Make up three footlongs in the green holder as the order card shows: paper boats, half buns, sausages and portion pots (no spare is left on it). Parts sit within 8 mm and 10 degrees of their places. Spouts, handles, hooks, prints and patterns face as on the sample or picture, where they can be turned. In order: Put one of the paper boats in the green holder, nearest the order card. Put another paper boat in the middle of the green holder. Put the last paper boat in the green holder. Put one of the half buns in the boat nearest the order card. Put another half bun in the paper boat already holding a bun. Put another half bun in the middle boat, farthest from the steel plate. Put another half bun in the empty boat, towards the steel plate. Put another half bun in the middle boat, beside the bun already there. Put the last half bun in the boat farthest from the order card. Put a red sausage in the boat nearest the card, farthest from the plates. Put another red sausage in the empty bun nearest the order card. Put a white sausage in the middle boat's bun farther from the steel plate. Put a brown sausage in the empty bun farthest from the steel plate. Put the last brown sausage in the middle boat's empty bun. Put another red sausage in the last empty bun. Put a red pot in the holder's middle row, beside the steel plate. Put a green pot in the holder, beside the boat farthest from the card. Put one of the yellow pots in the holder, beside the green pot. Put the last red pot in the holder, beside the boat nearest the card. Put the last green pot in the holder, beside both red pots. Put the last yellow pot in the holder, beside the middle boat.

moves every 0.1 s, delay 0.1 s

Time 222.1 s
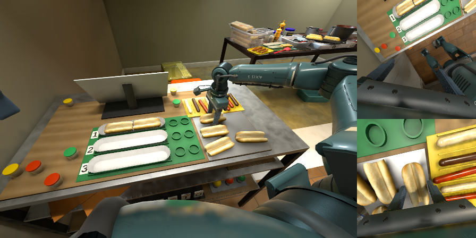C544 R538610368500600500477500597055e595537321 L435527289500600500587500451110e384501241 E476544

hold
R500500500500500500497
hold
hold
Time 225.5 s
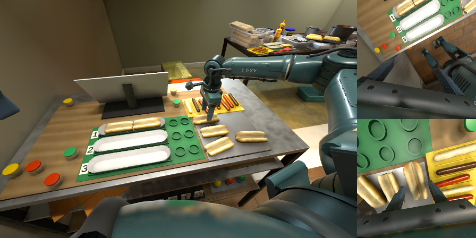C544 R530603366500600500481500598059e591534324 L435527289500600500587500451110e384501241 E476544

hold
R499502500500499500500
R499505499500498500500
R500511499500498500500
R500515500
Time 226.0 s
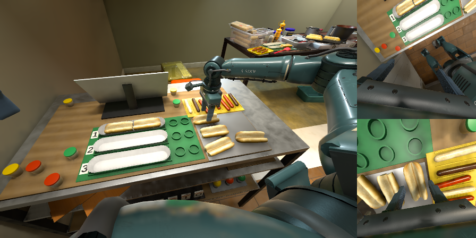C544 R530605366500600500479500598059e591535324 L435527289500600500587500451110e384501241 E476544

R500515500
R500512500500500500497
R500506500500500500496
hold
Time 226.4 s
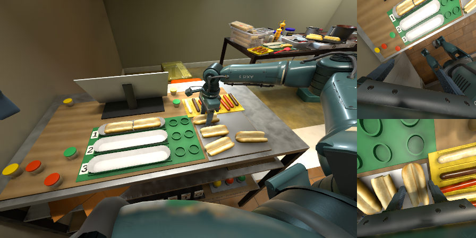C544 R530611366500600500478500598055e590537325 L435527289500600500587500451110e384501241 E476544

R500499500500500500497
hold
R500499500500500500497
hold
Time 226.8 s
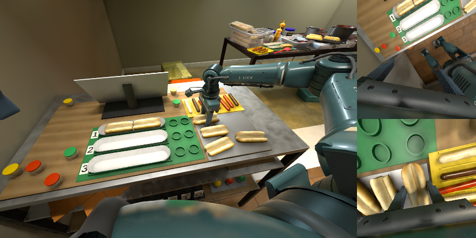C544 R530611366500600500478500598051e590537325 L435527289500600500587500451110e384501241 E476544

hold
R500495500500500500497
R497487499e499491500
R487475495
